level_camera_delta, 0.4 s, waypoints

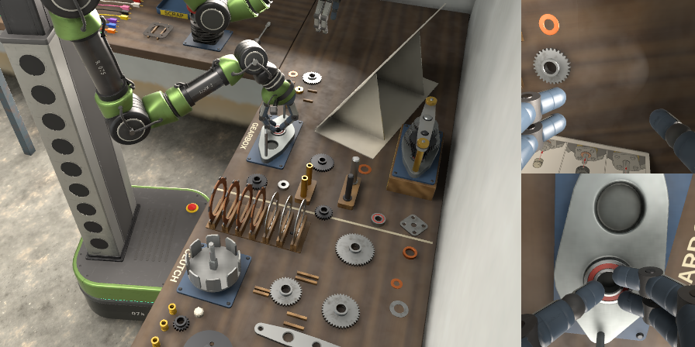R 40 1003 1144, 1 100 0, -99 1 10, 8, tips 0 -12 143, 12 12 144, -12 15 144. L 199 885 1494, 0 100 0, 50 0 87, 67, tips 0 43 145, 12 -42 147, -12 -42 147. Base. Camera 1863, -1 72 69, 100 1 0

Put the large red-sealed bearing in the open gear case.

R500491499499500501497t500500501i500499501m500497501 L503501500500500500501t500501500i500500500m500500500 B500500500
